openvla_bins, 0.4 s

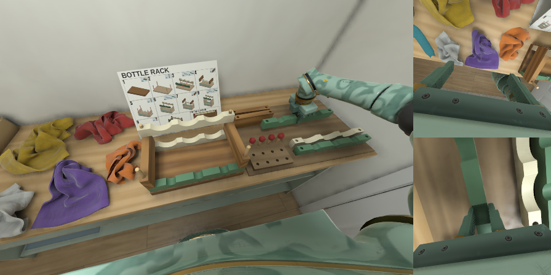R 435 -92 665, 29 53 80, 22 78 -59, 26. L -524 -62 269, 0 60 80, 98 -16 12, 110. Base. Camera 547, 0 -60 -80

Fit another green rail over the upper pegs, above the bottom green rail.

86 126 84 128 128 125 0 128 128 128 128 128 128 255 128 128 128
